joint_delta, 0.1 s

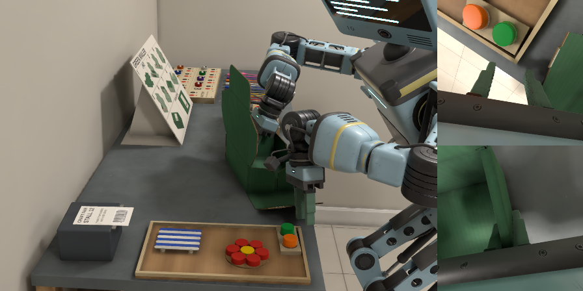R joints 131 25 -101 112 -110 76 -100, 525 -50 22, 39 7 -92, 19 -98 0, 10. L joints 126 66 -89 121 86 -106 65, 432 364 39, -6 27 -96, 19 -94 -28, 46. Torso joints 309. Base. Camera 673 1438 665, -4 -92 -39, -100 3 2

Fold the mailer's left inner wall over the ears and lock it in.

R496496494502483498513498 L503486516496524505512500 B500500500
